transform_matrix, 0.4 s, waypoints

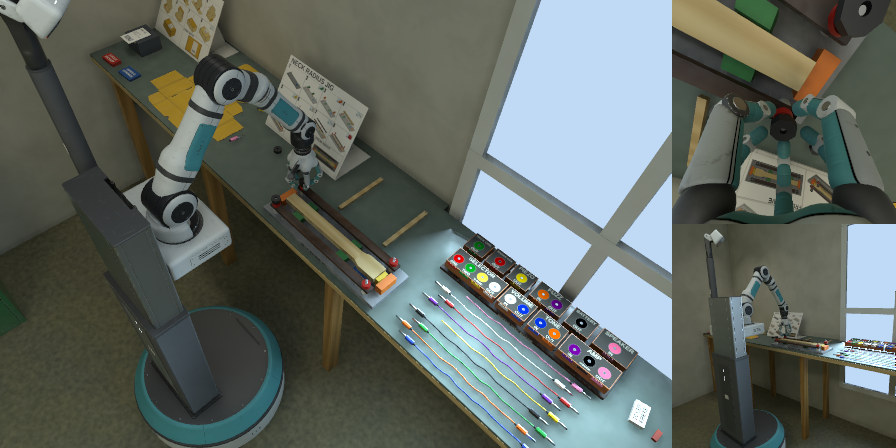R 543 12 87, 0 0 -100, 45 89 0, 44, tips 0 -29 146, 29 -9 147, 17 24 146, -18 24 146, -28 -9 147. Base. Camera -278 -961 1446, 45 43 -78, 73 -69 3
matrix: -0.895 0.447 -0.001 0.543 0.447 0.895 0.001 0.012 0.001 0.000 -1.000 0.087; gripper: 0.044; thumb: 0.000 -0.029 0.146; index: 0.029 -0.009 0.147; middle: 0.017 0.024 0.146; ring: -0.018 0.024 0.146; little: -0.028 -0.009 0.147
base: 0.000 0.000 0.000

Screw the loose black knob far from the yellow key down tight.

matrix: -0.934 -0.358 -0.003 0.544 -0.358 0.934 -0.002 0.012 0.004 0.000 -1.000 0.087; gripper: 0.043; index: 0.028 -0.009 0.147; middle: 0.018 0.024 0.146; little: -0.029 -0.009 0.147
